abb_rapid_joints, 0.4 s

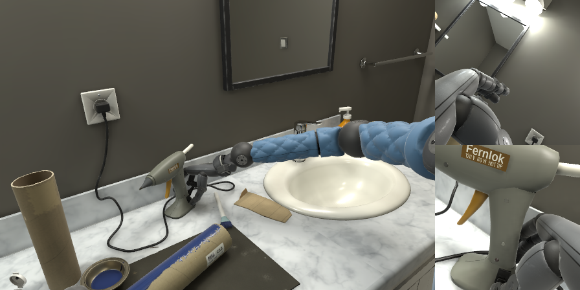R joints 39 71 -43 77 74 -20 28, 610 -550 34, 40 26 -88, 89 -36 30, 38, tips 17 20 123, 26 74 124, 6 74 124, -13 40 62. L joints 40 25 -7 127 67 -47 62, 489 102 402, 8 -100 -3, -90 -6 -43, 96, tips 17 13 122, 29 -106 124, 6 -107 125, -18 -107 121. Torso joints 344. Camera 325 196 515, 22 -90 -37, -98 -21 -5
T_ROB_R: MoveAbsJ [38.8,71.2,-43.0,77.2,74.0,-19.9,28.4], vmax, fine, tool0;
T_ROB_R: g_MoveTo 38.0;
T_ROB_R: Set_thumb [17.2,19.7,123.4];
T_ROB_R: Set_index [26.0,74.0,124.3];
T_ROB_R: Set_middle [5.6,74.4,124.4];
T_ROB_R: Set_ring [-13.2,40.2,61.8];
T_ROB_L: MoveAbsJ [39.9,24.9,-6.7,127.2,67.2,-46.9,61.9], vmax, fine, tool0;
T_ROB_L: g_MoveTo 96.0;
T_ROB_L: Set_thumb [16.8,12.6,122.0];
T_ROB_L: Set_index [29.1,-105.9,123.5];
T_ROB_L: Set_middle [5.6,-106.9,124.6];
T_ROB_L: Set_ring [-18.0,-107.0,121.0];
Set_torso [343.6];

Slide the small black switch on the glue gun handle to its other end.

T_ROB_R: MoveAbsJ [43.2,69.7,-43.4,74.4,78.3,-29.6,24.8], vmax, fine, tool0;
T_ROB_R: g_MoveTo 19.4;
T_ROB_R: Set_thumb [18.9,46.8,116.4];
T_ROB_R: Set_index [25.0,62.0,122.3];
T_ROB_R: Set_middle [5.6,59.7,120.4];
T_ROB_R: Set_ring [-13.2,41.1,58.4];
